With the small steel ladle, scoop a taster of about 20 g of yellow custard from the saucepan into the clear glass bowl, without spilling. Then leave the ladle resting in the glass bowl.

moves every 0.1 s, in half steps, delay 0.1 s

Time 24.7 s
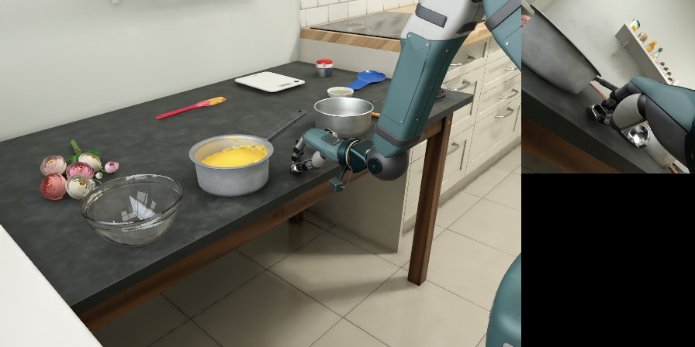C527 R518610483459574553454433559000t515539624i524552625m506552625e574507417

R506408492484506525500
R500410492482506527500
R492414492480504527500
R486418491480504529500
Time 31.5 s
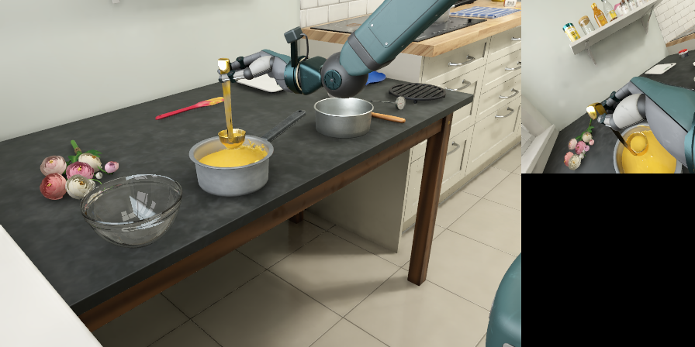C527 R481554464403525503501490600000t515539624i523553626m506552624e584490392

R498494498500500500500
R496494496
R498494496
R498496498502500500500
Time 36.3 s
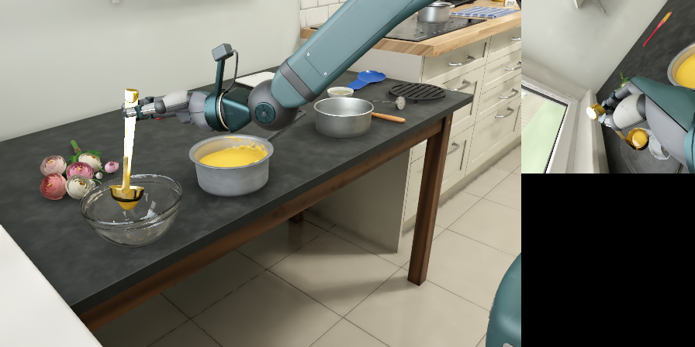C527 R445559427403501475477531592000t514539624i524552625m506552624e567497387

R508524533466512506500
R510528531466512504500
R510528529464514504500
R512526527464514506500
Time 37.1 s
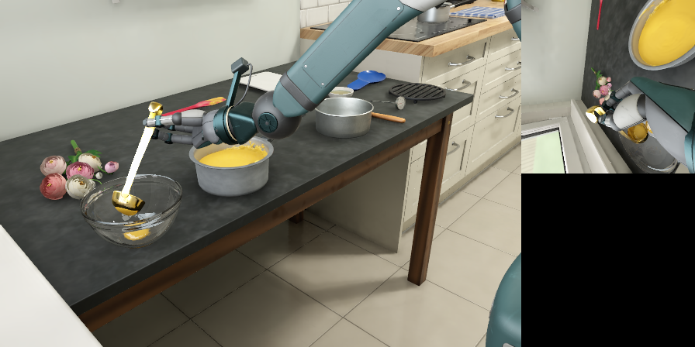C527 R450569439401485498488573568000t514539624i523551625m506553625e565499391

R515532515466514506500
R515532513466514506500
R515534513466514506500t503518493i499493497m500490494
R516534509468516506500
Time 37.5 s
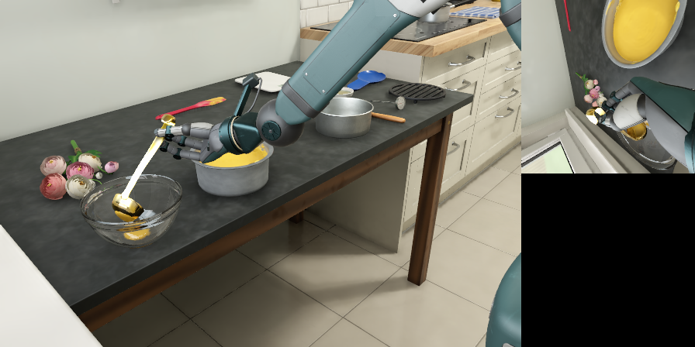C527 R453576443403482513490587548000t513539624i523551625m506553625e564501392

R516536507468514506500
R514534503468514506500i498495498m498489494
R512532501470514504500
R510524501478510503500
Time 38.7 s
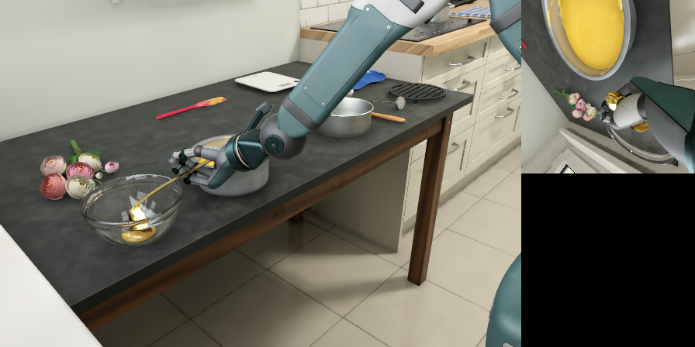C527 R457588445406486532492598520000t515544622i524550625m505549622e561503394

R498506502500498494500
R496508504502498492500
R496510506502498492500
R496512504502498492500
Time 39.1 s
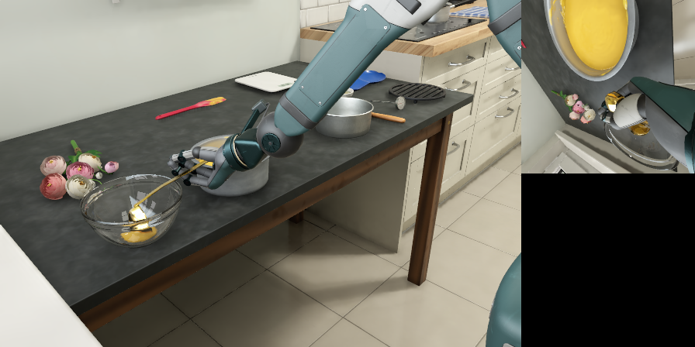C527 R456590446405491531497598521000t515545622i524550625m505550623e560504394

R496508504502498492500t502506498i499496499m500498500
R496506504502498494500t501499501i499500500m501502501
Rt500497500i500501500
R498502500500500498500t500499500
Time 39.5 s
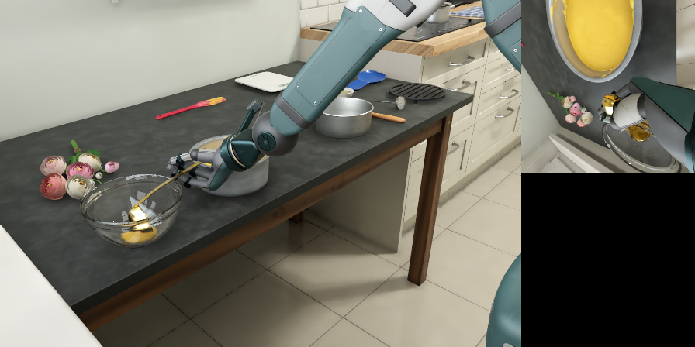C527 R455592447404494529501597522000t515543623i523551625m506551624e560504395

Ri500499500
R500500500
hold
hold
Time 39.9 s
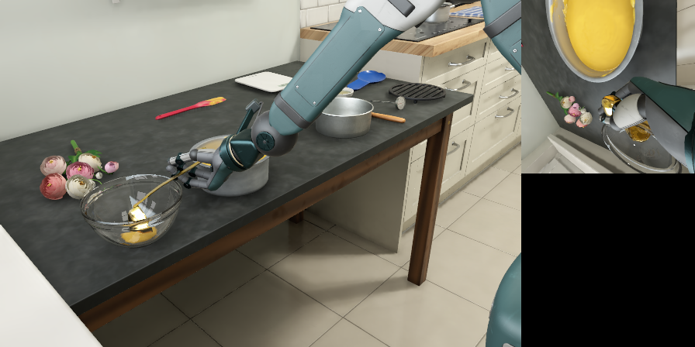C527 R455592447404495529501598522000t515542623i524551625m506552624e560505395

Rt500495501i501505500m500506501
Rt500485502i502516501m500516502
Rt500478501i501521501m500521501
Rt500481500i500518500m500517500
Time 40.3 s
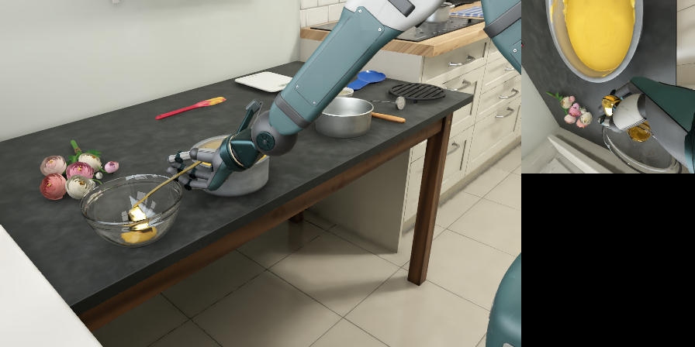C527 R455592447404495529501598522012t515533624i525560626m506562625e560505395

Ri499511500
Ri499505499m500504500
hold
hold
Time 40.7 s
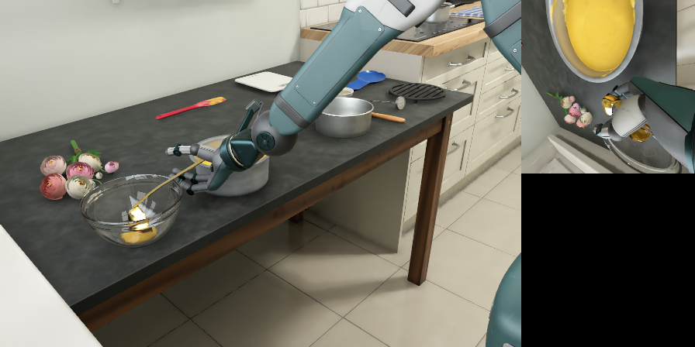C527 R455592447404495529501598522040t515519624i524574625m506575625e560505395

hold
hold
hold
hold
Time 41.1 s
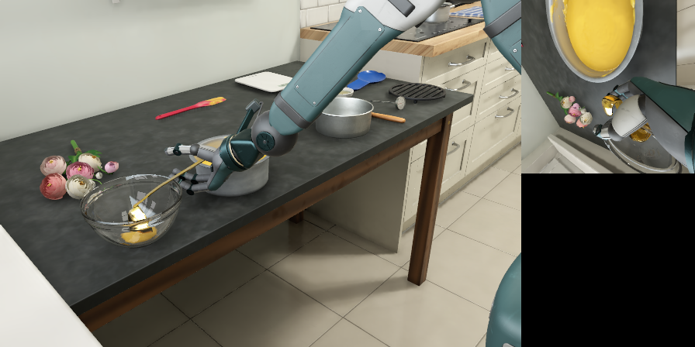C527 R455592447404495529501598522041t515518624i524575625m506575625e560505395

hold
hold
R502500498
hold
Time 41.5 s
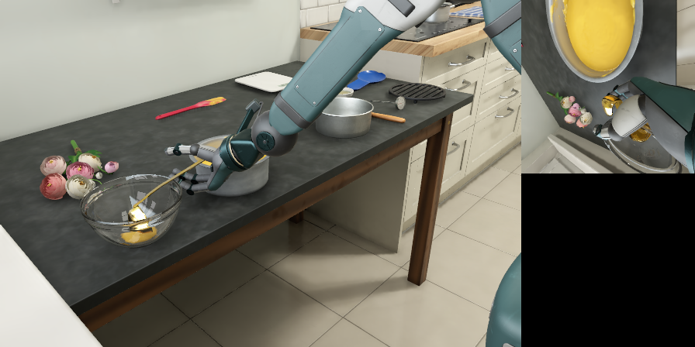C527 R455592447404495529501598522041t515518624i524575625m506575625e560505395

R506498496
R510498495500500500500
R519498491
R525498487
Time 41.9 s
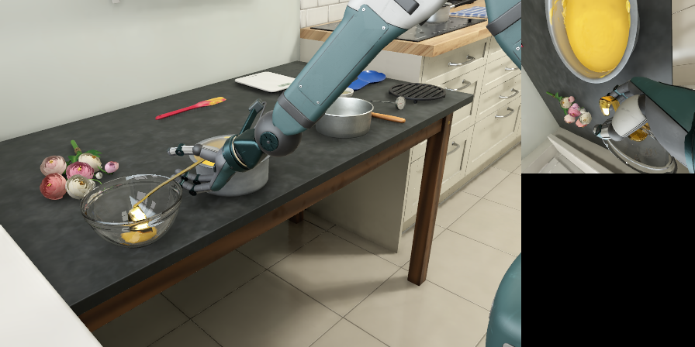C527 R457592446404495529501598522041t515518624i524575625m506575625e560504394

R535500486
R543502485
R549502483
R553502481500500500500
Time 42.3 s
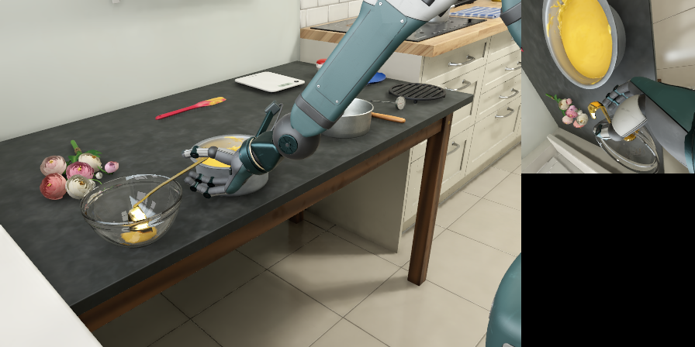C527 R465592443404495529502597522041t515518624i524575625m506575625e564500393

R553496483502500500500
R551486485508498498500
R545468489516492495500
R537452492523488491500
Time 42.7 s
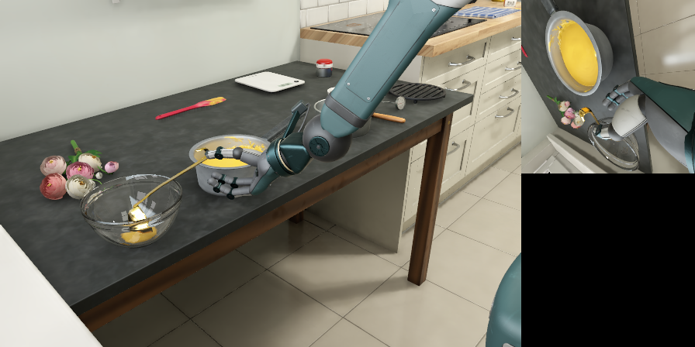C527 R476590439404495528502596526041t515518624i524575625m506575625e571496390

R530442494527486490500
R526442496529486492500
R518454497522488493500
R510470499514492495500
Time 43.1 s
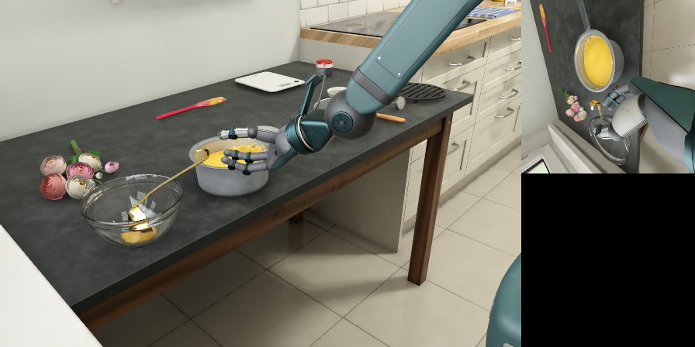C527 R482578437401497517505589545041t515518624i524575625m506575625e582489385

R504486498
R502496500502498500500
hold
R500500500500500500500
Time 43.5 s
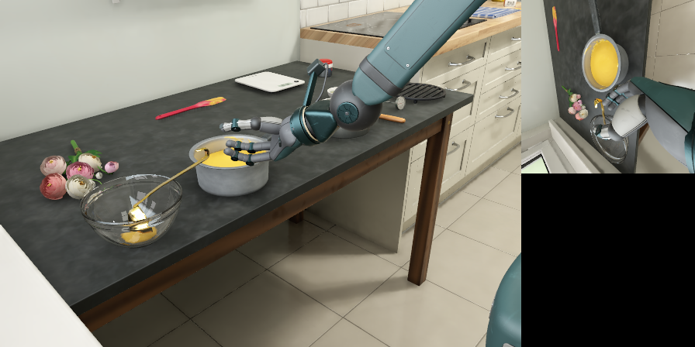C527 R483575437401498514505587549041t515518624i524575625m506575625e586488384

hold
hold
hold
hold
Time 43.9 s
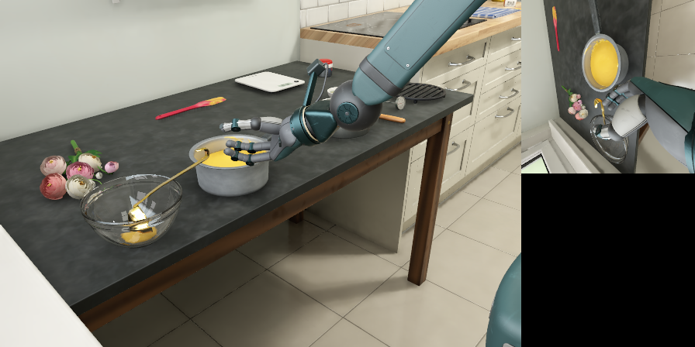C527 R483575437401498514505587549041t515518624i524575625m506575625e586488384

hold
hold
hold
hold
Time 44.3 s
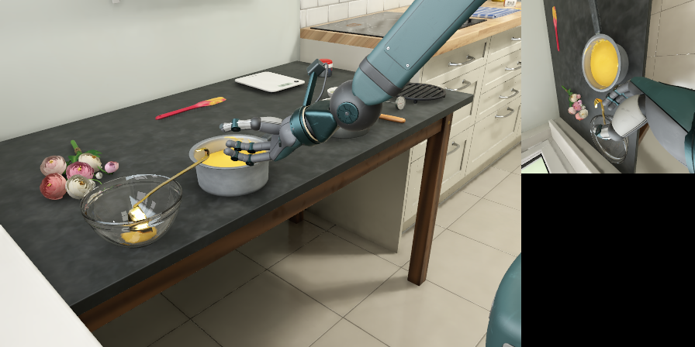C527 R483575437401498514505587549041t515518624i524575625m506575625e586488384

hold
hold
hold
hold
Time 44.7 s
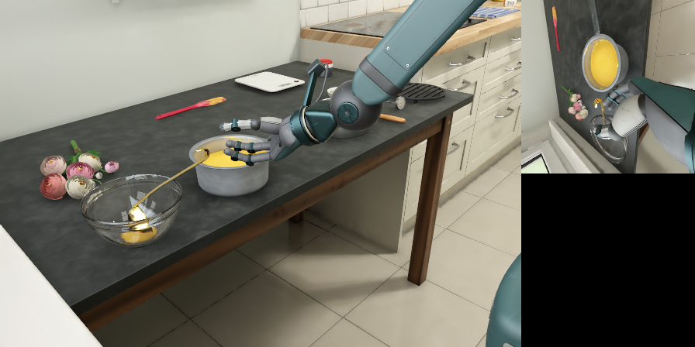C527 R483575437401498514505587549041t515518624i524575625m506575625e586488384

done
